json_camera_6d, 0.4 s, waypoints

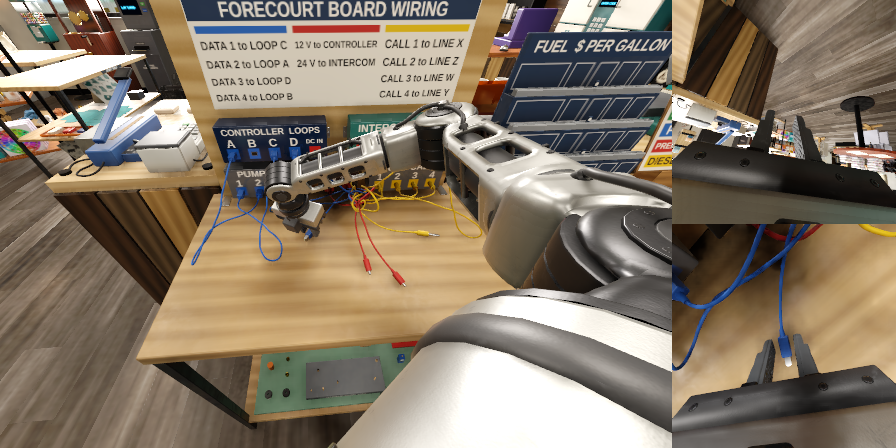R -69 16 643, 16 45 88, 91 29 -31, 27. L -512 155 168, -41 22 88, -77 44 -47, 27. Base. Head -40 43. Camera 470, 0 -73 -68
{"right": {"position": [-0.069, 0.016, 0.643], "rotation": [0.393, -0.845, 0.363, 0.906, 0.287, -0.312], "gripper": 0.027}, "left": {"position": [-0.512, 0.155, 0.168], "rotation": [0.489, 0.872, 0.011, -0.768, 0.436, -0.469], "gripper": 0.027}, "base": [0.000, 0.000, 0.000], "head": [-0.696, 0.750]}

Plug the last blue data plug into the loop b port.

{"right": {"position": [-0.069, 0.016, 0.644], "rotation": [0.393, -0.845, 0.363, 0.906, 0.287, -0.312], "gripper": 0.000}, "left": {"position": [-0.512, 0.155, 0.168], "rotation": [0.489, 0.872, 0.011, -0.768, 0.436, -0.469], "gripper": 0.027}, "base": [0.000, 0.000, 0.000], "head": [-0.694, 0.751]}
